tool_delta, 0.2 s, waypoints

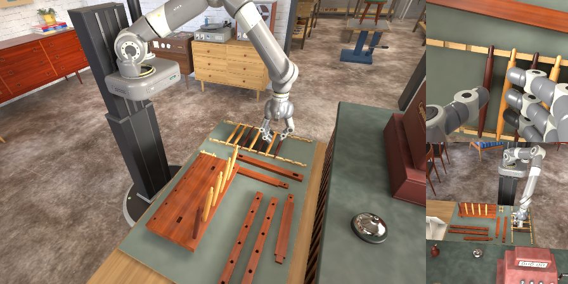R 244 600 757, 2 100 -8, -93 4 36, 19, tips 0 -22 176, 30 20 178, 0 20 178, -30 20 178. Base. Camera 1500, -3 64 77, 100 5 0

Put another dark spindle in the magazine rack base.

R474481515494494509500t500500500i500500500m500500500r500500500 B500500500
